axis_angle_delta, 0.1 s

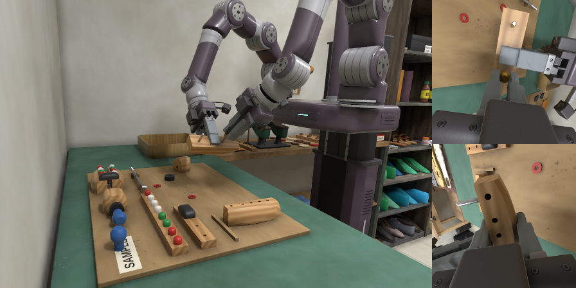R 456 47 143, 3 70 -71, 11 -71 -69, 38. L 416 88 184, 30 -64 -71, -2 -75 66, 14. Base. Camera 778 733 298, -43 -88 -19, -90 44 3

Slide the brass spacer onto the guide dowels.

right position: 0.0 0.0 0.0; gripper: 2.9
left position: 0.1 -0.8 -0.9; rotation: 0.22 -0.78 0.58 0.1; gripper: 0.0
base: 0.0 0.0 0.0
